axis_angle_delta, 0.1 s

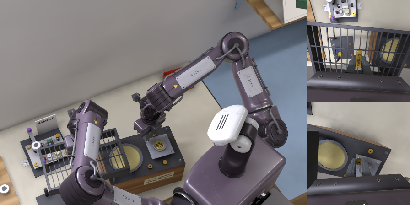R 414 -28 199, 1 0 -100, -4 -100 0, 14. L 484 215 246, 0 0 -100, -41 -91 0, 14. Base. Camera -234 713 1802, 38 -44 -82, -69 -72 7

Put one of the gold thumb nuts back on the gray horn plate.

right position: -0.2 -0.1 -0.4; rotation: -0.31 0.94 0.12 0.2; gripper: 0.0
left position: 0.1 0.0 0.1; gripper: 0.0
base: 0.0 0.0 0.0
